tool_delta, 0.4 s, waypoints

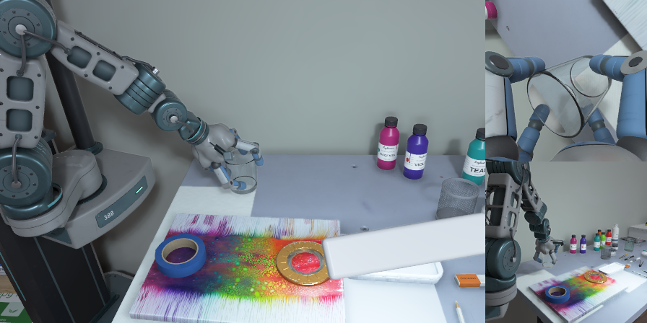R -45 514 843, 53 78 34, -85 44 30, 80, tips 0 -48 157, 52 0 157, 0 51 158, -48 0 157. Camera 634, -4 51 86, 100 8 0

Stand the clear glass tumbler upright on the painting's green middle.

R648455438521521536485t500509499i482502496m502482496r514502497
